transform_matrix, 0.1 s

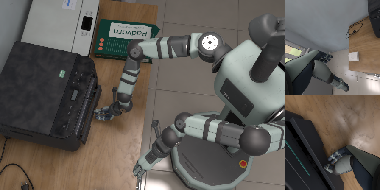R 517 -440 807, 76 -60 -25, -21 13 -97, 12, tips 14 27 105, 18 52 105, 3 52 105, -10 52 102. L 538 -32 1151, 0 0 -100, -100 0 0, 81, tips 13 10 103, 18 -89 104, 3 -89 105, -11 -90 102. Camera 751 200 2501, -25 -31 -92, -78 62 1
right matrix: -0.611 -0.213 0.763 0.517 -0.791 0.134 -0.597 -0.440 0.025 -0.968 -0.250 0.807; gripper: 0.012; thumb: 0.014 0.027 0.105; index: 0.018 0.052 0.105; middle: 0.003 0.052 0.105; ring: -0.010 0.052 0.102
left matrix: 0.000 -1.000 -0.002 0.538 -1.000 0.000 0.002 -0.032 -0.002 0.002 -1.000 1.151; gripper: 0.081; thumb: 0.013 0.010 0.103; index: 0.018 -0.089 0.104; middle: 0.003 -0.089 0.105; ring: -0.011 -0.090 0.102

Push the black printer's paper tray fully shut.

right matrix: -0.631 -0.200 0.750 0.528 -0.776 0.138 -0.616 -0.454 0.020 -0.970 -0.242 0.807; gripper: 0.015; thumb: 0.015 0.024 0.105; index: 0.018 0.052 0.106; ring: -0.010 0.053 0.102
left matrix: 0.001 -1.000 -0.001 0.538 -1.000 -0.001 0.002 -0.032 -0.002 0.001 -1.000 1.151
